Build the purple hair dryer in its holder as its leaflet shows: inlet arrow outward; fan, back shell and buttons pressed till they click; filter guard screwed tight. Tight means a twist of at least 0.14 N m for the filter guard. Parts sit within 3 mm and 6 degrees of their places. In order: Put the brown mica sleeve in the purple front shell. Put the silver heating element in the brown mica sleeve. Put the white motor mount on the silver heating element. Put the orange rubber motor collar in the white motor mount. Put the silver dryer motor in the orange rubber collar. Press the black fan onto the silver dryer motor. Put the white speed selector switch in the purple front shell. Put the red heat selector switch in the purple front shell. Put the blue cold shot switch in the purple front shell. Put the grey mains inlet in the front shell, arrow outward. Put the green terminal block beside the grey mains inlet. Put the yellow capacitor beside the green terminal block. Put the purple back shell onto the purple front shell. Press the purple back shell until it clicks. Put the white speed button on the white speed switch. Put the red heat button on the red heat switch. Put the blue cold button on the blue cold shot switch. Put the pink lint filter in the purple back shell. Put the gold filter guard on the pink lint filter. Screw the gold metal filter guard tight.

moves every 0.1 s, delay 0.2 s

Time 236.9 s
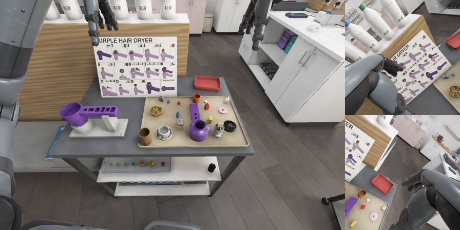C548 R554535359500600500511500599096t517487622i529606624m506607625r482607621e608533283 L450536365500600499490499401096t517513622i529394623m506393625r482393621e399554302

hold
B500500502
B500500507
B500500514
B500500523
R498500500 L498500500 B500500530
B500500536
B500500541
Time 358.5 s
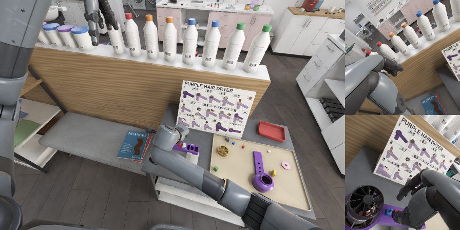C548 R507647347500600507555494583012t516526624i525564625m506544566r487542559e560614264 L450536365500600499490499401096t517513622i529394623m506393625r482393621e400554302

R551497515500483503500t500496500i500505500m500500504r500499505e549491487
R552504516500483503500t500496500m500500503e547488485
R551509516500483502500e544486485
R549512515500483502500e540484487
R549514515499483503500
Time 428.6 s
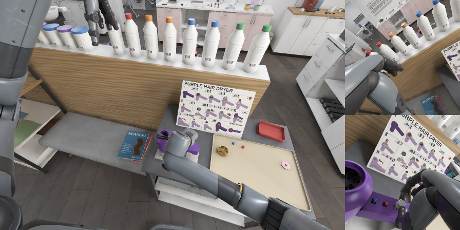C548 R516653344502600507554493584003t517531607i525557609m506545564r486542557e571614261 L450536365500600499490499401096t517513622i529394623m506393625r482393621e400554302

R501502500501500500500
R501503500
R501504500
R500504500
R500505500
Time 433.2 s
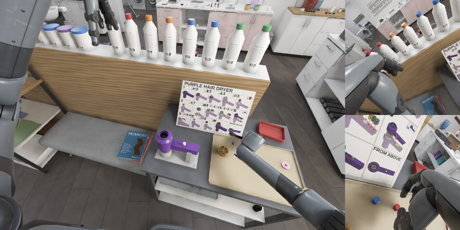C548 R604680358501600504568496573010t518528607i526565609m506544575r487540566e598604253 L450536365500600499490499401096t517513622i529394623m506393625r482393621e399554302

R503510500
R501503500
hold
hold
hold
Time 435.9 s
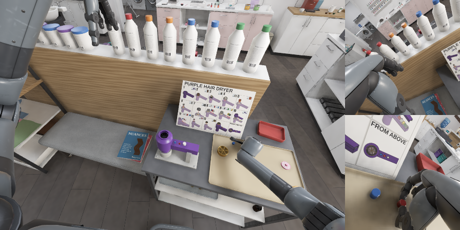C548 R607691359502600504568496573003t517531607i525558608m506544567r487540559e594606256 L450536365500600499490499401096t517513622i529394623m506393625r482393621e400555302

R500491500
R500489499
R501488499i500496498m500501499r500501499
R500489500
R500491500
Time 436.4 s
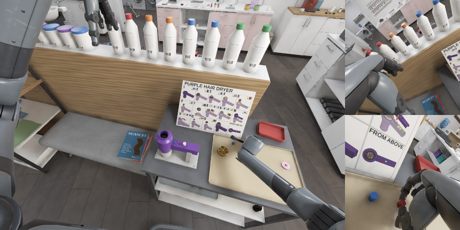C548 R607687359501600504568496573003t517531607i525558609m506544564r487541558e596605255 L450536365500600499490499401096t517513622i529394623m506393625r482393621e400555302

R500494500
hold
hold
R500500500
R499498500
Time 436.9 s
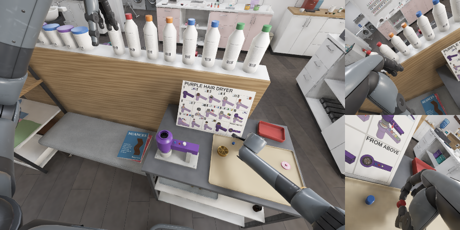C548 R607683359502600504568496573003t517531607i525558609m506545563r487542557e598604254 L450536365500600499490499401096t517513622i529394623m506393625r482393621e400555302

R494488499
R486478498500498500500e510494494
R473474496500495500500
R462475494500493500500
R454478494500492500500
R451481494500492500500
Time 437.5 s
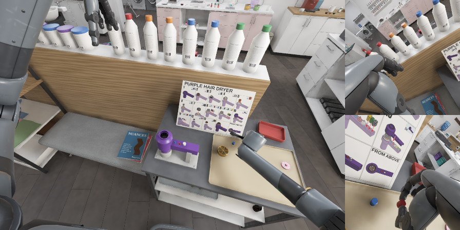C548 R600676358501600504565496576003t517531607i525558609m506545563r487542557e601603251 L450536365500600499490499401096t517513622i529394623m506393625r482393621e400555302

R451484494500492500500e497503500
R451484494500492500500e496503503
R451484494500493500500e493504505
R450484494500493500500
R451484494500492500500
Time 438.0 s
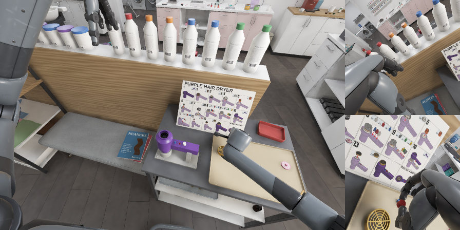C548 R572665354501600505552495585003t517531607i525558609m506545563r487542557e599605250 L450536365500600499490499401096t517513622i529394623m506393625r482393621e400554302

R450484494500492500500
R451484494500492500500
R452484494501492500500e487504512
R451484493501492500500e486504514
R451484494500492500500e482505515
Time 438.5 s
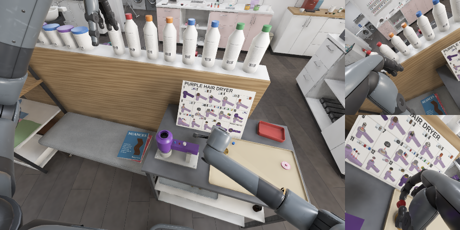C548 R548657351501600506541494591003t517531607i525558609m506545563r487542557e593608253 L450536365500600499490499401096t517513622i529394623m506393625r482393621e400555302

R451486494500492500500e479505515
R452488494500493500500e478504515
R455493494500494500500e478504513
R462500495500494500500e480503510
R475508496500496501500e487503505
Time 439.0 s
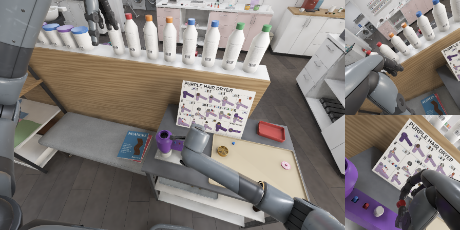C548 R522649348501600507528493596003t517531607i525558609m506545563r487542557e583610261 L450536365500600499490499401096t517513622i529394623m506393625r482393621e400554302

R487513498500498501500
R496509499
R499503500
hold
hold
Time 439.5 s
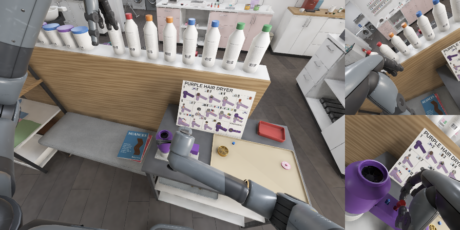C548 R510653346500600507522493597003t517531607i525558609m506545563r487542557e577611264 L450536365500600499490499401096t517513622i529394623m506393625r482393621e400554302

R500500500
R501501499501500500500
R501502499
R501503499
R501503499500500501500
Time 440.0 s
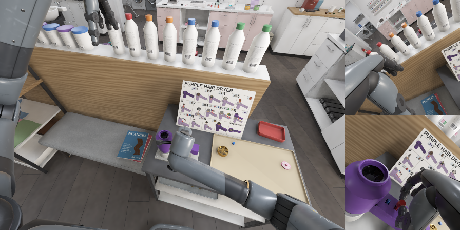C548 R510653346500600508522492597003t517531607i525558609m506545563r487542557e577611263 L450536365500600499490499401096t517513622i529394623m506393625r482393621e400554302

R500504500
R500505500
R500506500
hold
hold
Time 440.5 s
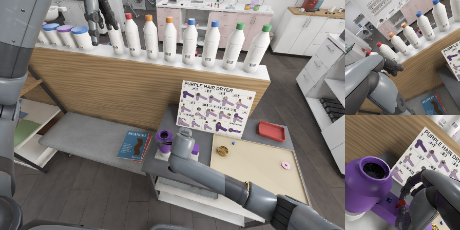C548 R510655346499600508522493597003t517531607i525557609m506545563r487542557e577612263 L450536365500600499490499401096t517513622i529394623m506393625r482393621e400554302

R500500500
hold
Rt502503499r500501500
Rt501501500i500499500
Rt500499500i500501500r500499500
Ri500501500r500499500
R500499500t499498500i500502500
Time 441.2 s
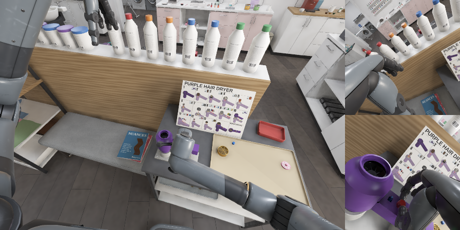C548 R510656346499600508522493597004t517531607i525558609m506545563r486543557e577612263 L450536365500600499490499401096t517513622i529394623m506393625r482393621e400554302

Rt500497500i500503500
R500497500t500497500
R502487500t500499500i500504500m500499504r500499503
R506477501500502500500t500501500m500500506r500499505
R520478504500509500500m500501507r500499507
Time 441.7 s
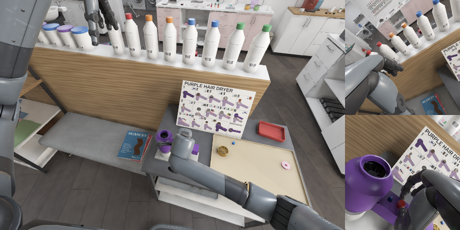C548 R510655346499600508522493597009t517527607i525562609m506545563r487542557e577612263 L450536365500600499490499401096t517513622i529394623m506393625r482393621e400554302

R535486508499515499500m500500506r500499506e507497499
R543499510499518499500m500499505r500500504e509498496
R545508511500518500500m500499504r500500502e508499494
R545516510500518500500t500499500e507501493
R544518509499518500500i500501500r500500501e504501494
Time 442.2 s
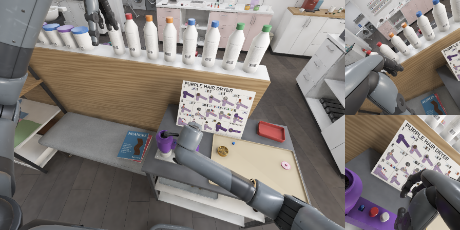C548 R525648350501600507543493590009t517528607i526564609m506544573r487540566e581611261 L450536365500600499490499401096t517513622i529394623m506393625r482393621e400555302

R544519509499518500500e502501496
R544519510500518500500e502500498
R544520510500519500500e501500500
R544520509499519500500e499499502
R543519509499518500500e498499504
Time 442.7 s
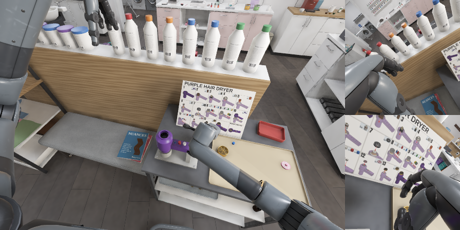C548 R547657354502600506568494573010t517527607i526565609m506544575r487540567e583611259 L450536365500600499490499401096t517513622i529394623m506393625r482393621e400554302

R543519510500518500500e497498506
R544520510500518500500e497497509
R543519510500518500500
R543521509500518500500
R541523509500518500500
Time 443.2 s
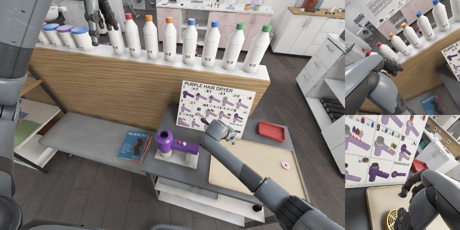C548 R573669360503600504590496543010t517527607i526565609m506544575r487540567e581610263 L450536365500600499490499401096t517513622i529394623m506393625r482393621e400555302

R536525508500517500500
R529526507500514500500
R518523504500509500500
R509518502500505499500
R504510500
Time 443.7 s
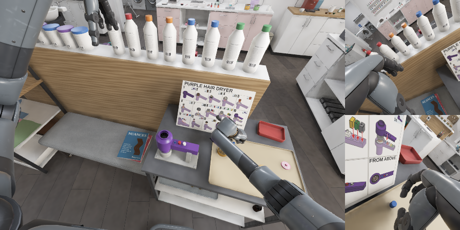C548 R591681364502600502599497516010t517527607i526565609m506544575r487540567e575607272 L450536365500600499490499401096t517513622i529394623m506393625r482393621e400555302

R501503500501500500500
hold
hold
R500502500
R499504500
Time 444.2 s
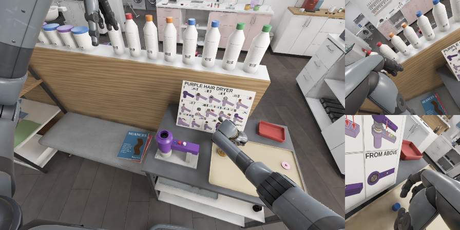C548 R594686365503600503599497512010t517527607i526565609m506544575r487540567e572606275 L450536365500600499490499401096t517513622i529394623m506393625r482393621e400555302

R499506500
R499508499
R500509499
R500508500t501502500i500497499
R500506500t500505500i499494499
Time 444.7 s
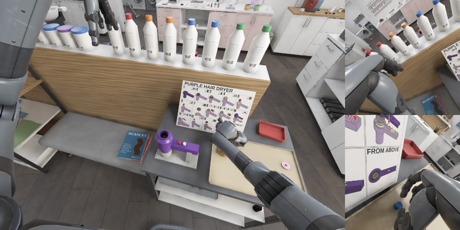C548 R594688364503600503599497512010t517527607i526565609m506544575r487540567e571606276 L450536365500600499490499401096t517513622i529394623m506393625r482393621e400555302

R500504500
Ri500495500
R499500500t500497500i500500501
Rt501499499i500499499m500500499r500500499
Rt501502499i500497498m500500497r500500497
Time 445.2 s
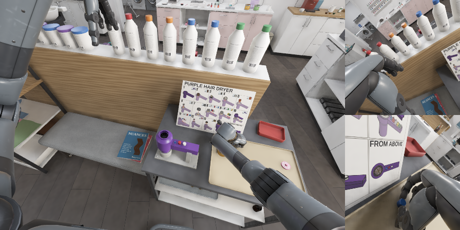C548 R594691364503600503599497512004t517531607i525560609m506544575r487540567e568605278 L450536365500600499490499401096t517513622i529394623m506393625r482393621e400555302

Rt501504499i500496498
Ri500496499m500500497r500500497
Rt500504499m500500497r500500497
Rm500500497r500500497
Rt501504499i500496499m500500497r500500497
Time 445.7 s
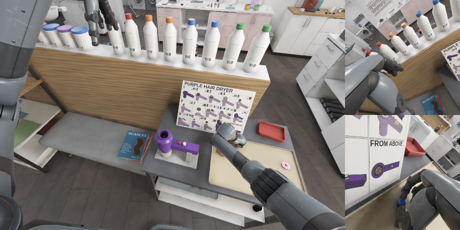C548 R593691364503600503599497512003t517531607i525558608m506544571r487540563e568605278 L450536365500600499490499401096t517513622i529394623m506393625r482393621e400555302

Rt501504499m500500497r500500497
R500499500t501505499i500495498m500500497
R500497500m500500497r500501498
R500494500
R501491500
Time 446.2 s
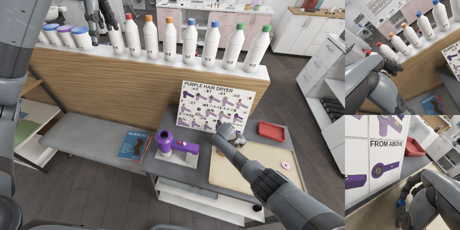C548 R593691364503600503599497512003t517531607i525557609m506544566r487540559e568605278 L450536365500600499490499401096t517513622i529394623m506393625r482393621e400555302

R501489500m500501499r500501499
R500488500
R500489499
R500490499
R500494500
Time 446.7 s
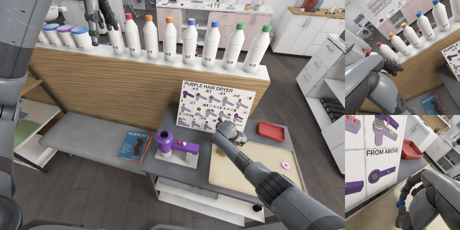C548 R593686364503600503599497512003t517532608i525557609m506545564r487542557e572606275 L450536365500600499490499401096t517513622i529394623m506393625r482393621e400555302

R500498500
hold
hold
R500500500
R499498500
R495486499500497500500e511501493
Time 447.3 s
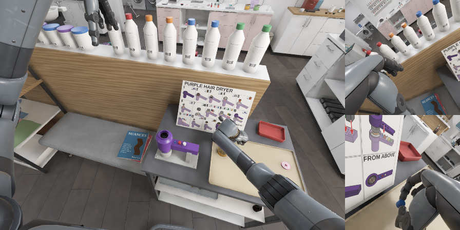C548 R594684364503600503599497512003t517532608i525557609m506545564r487542557e573606274 L450536365500600499490499401096t517513622i529394623m506393625r482393621e400555302

R490473497500494500500
R478467494500489500500
R465467493500485500500
R455471492500484500500
R451476491500484499500
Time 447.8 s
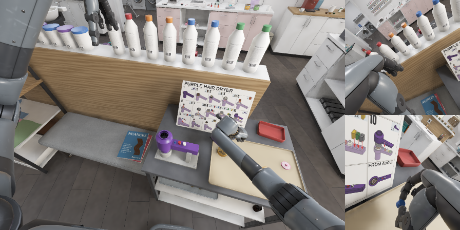C548 R586672363503600503597497524003t517532608i525557609m506545564r487542557e579608268 L450536365500600499490499401096t517513622i529394623m506393625r482393621e399555302

R448481491500483500500e501505491
R447484491500482500500e500503494
R448485490500483500500e497503496
R448485489501483500500e494503497
R448485490500483500500e493503500
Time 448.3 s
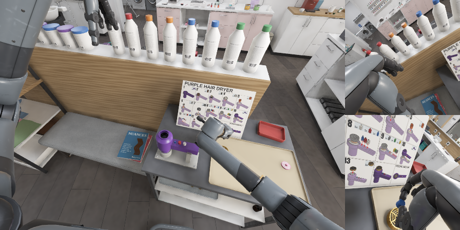C548 R557660357503600505583495555003t517532608i525557609m506545564r487542557e580611261 L450536365500600499490499401096t517513622i529394623m506393625r482393621e400554302

R448485490500483500500e492502503
R448485490500483500500e491501504
R448485490500483501500e489501505
R449486491500484501500e488500507
R449487491501484500500e487500509
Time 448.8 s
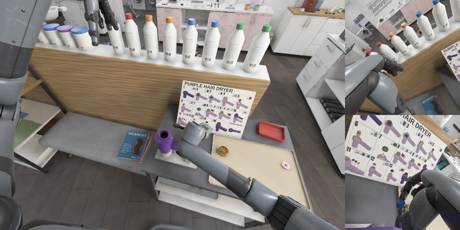C548 R529652352501600506562494578003t517532608i525557609m506545564r487542557e575612263 L450536365500600499490499401096t517513622i529394623m506393625r482393621e400555302

R453493491501485500500e487500508
R458500492500486501500e488500506
R472508494500491501500
R485513497500496500500
R495510499
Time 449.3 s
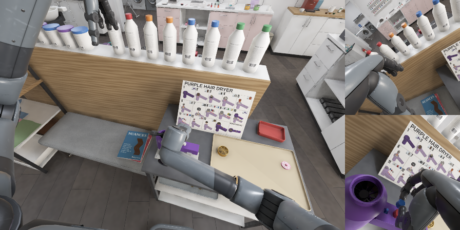C548 R507650348500600507541494591003t517532608i525557609m506545564r487542557e569612266 L450536365500600499490499401096t517513622i529394623m506393625r482393621e400554302

R499503499500499501500
R500500499
hold
R500500500
hold
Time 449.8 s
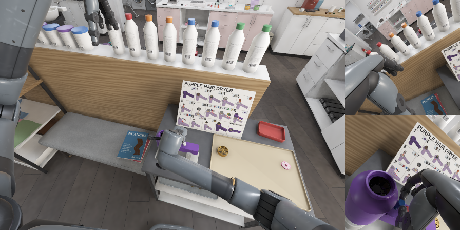C548 R504653347499600507539494592003t517532608i525557609m506545564r487542557e567613266 L450536365500600499490499401096t517513622i529394623m506393625r482393621e400554302

hold
R501501500
R501502500501500500500
hold
R500502500
R500503500
R500505500
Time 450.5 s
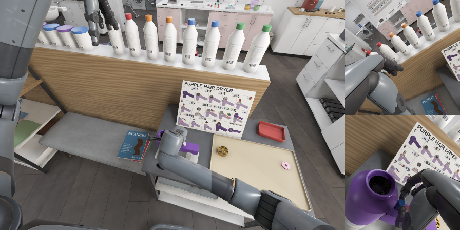C548 R504654347499600508539493592003t517532608i525557609m506545564r487542557e568613266 L450536365500600499490499401096t517513622i529394623m506393625r482393621e400554302

R500506500
R500505500
hold
hold
hold
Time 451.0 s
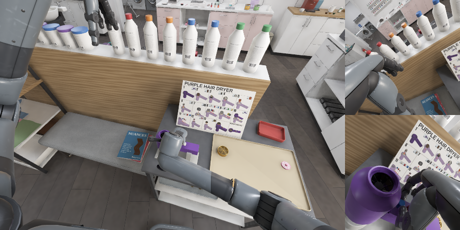C548 R504656347499600508539493592003t517532608i525557609m506545564r487542557e568613266 L450536365500600499490499401096t517513622i529394623m506393625r482393621e400554302

Rt501503499i500498499
Rt500500499i500499500
Rt500499500i500501500
Rt500498500i500502500
Rt500498500i500503499
R500498500t500497500i500503500
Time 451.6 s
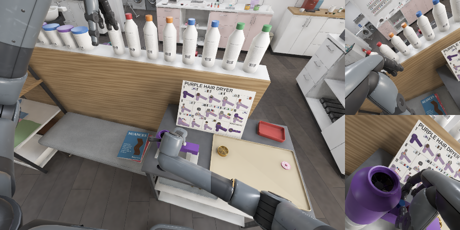C548 R504656347499600508539493592005t517530608i525559609m506545564r487542557e567613266 L450536365500600499490499401096t517513622i529394623m506393625r482393621e400554302

R500495500i500504500m500500502r500500502
R500492500t501500500m500499505r500499505
R500491498m500500506r500498506
R499492496m500500506r500499506
R497497490m500500505r500500505
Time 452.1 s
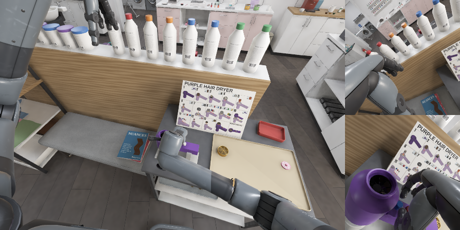C548 R504653347499600508539493592009t517528607i525564609m506544568r487541561e568613266 L450536365500600499490499401096t517513622i529394623m506393625r482393621e400554302

R496502486m500499504r500500503
R496507489
R499509496
R500507500m500500501
R500503500
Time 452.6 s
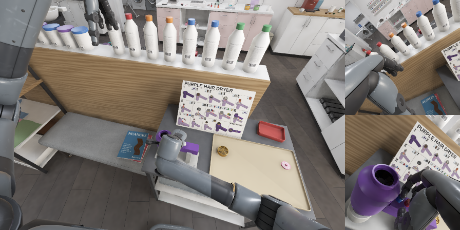C548 R503654343499600508539492592008t517528607i525563608m506543574r487540566e568614263 L450536365500600499490499401096t517513622i529394623m506393625r482393621e400554303

R500498500e502498503
R502494499
R511494497i500501501
R520498494
R516504495
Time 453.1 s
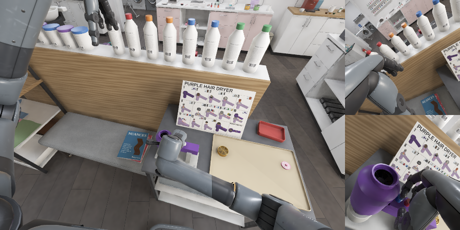C548 R504653342499600508539493592009t517528607i525564609m506544575r487540566e568614264 L450536365500600499490499401096t517513622i529394623m506393625r482393621e400555302

R507507498
R501506500
hold
R500498500
R502494499
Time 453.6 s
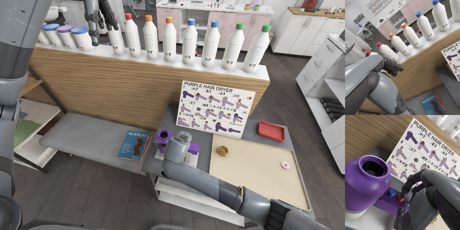C548 R509655341499600509539492592008t517528607i525563608m506544575r487540566e573614261 L450536365500600499490500401096t517513622i529394623m506393625r482393621e400555303

R512494497
R520498495
R515504496
R506508498e506499499
R500507500
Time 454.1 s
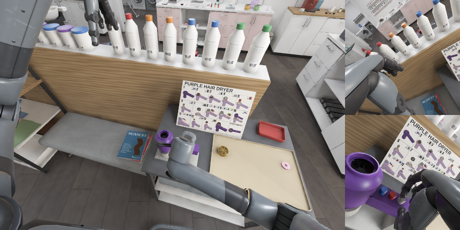C548 R514654340499600508539493592009t517528607i526564609m506544575r487540566e577614258 L450536365500600499490499401096t517513622i529394623m506393625r482393621e399555302

R500503501
R500498500
R500493500
R500486500
R500482500
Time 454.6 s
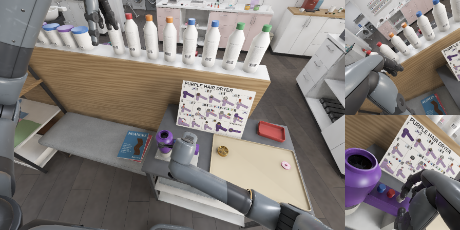C548 R515653340499600508539493592009t517528607i525564609m506544575r487540566e578613258 L450536365500600499490499401096t517513622i529394623m506393625r482393621e400554302

R500488500
hold
hold
R500500500
R502499499
R509491499500502500500
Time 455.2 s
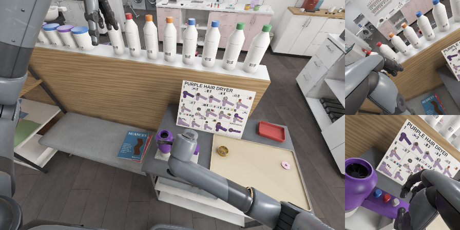C548 R515648340499600508539493592009t517528607i526564609m506544575r487540566e578613259 L450536365500600499490499401096t517513622i529394623m506393625r482393621e400554302

R520485499500503500500i500499499
R535491497500505500500t500501500e521495489
R548501496500507500500t500501500e528493482
R554508496499508500500e528493477
R554511496499508500500e526493476
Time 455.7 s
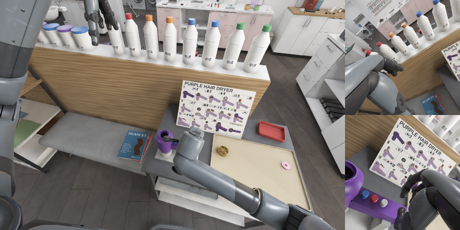C548 R523645339500600508543493590008t517529607i525563609m506544575r487540566e583612256 L450536365500600499490499401096t517513622i529394623m506393625r482393621e400554302

R554513497500509500500e525492476
R553513497500509499500e522491478
R553514496499508499500e520489478
R554514496499508500500e519489479
R554514496500509500500e517489481
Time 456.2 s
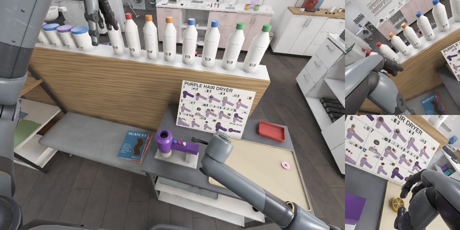C548 R555651337501600507557494582007t518529607i525563608m506544575r487540566e599607241 L450536365500600499490499401096t517513622i529394623m506393625r482393621e400554302

R554514496500509500500e515489483
R554513496500509499500e513488485
R554513496500509499500e512489487
R553513496500508500500e510490489
R553514496500508500500e509491491
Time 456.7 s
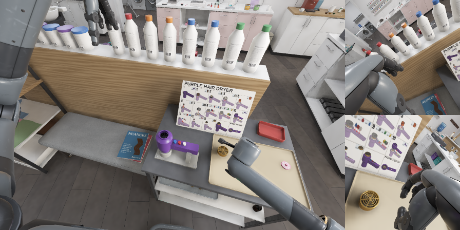C548 R584658335502600506570494571007t518529607i525563608m506544575r487540566e607601232 L450536365500600499490499401096t517513622i529394623m506393625r482393621e400555302

R554513496500509500500e507491493
R554513497500509500500e506493496
R553513496499509500500e505494498
R553513496499509499500e504495500
R553513496500508499500e503496502
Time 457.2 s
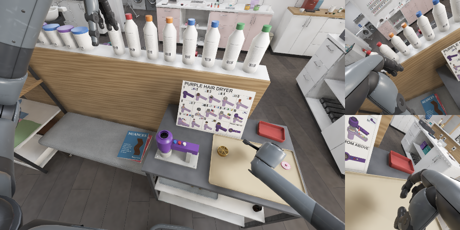C548 R613666333502600505580495559007t518529607i525563608m506544575r487540566e611596229 L450536365500600499490499401096t517513622i529394623m506393625r482393621e400555302

R553514496500508500500e502498505
R554515496500509500500e501499508
R551516497500509500500
R545519497500508499500
R536522498500506499500
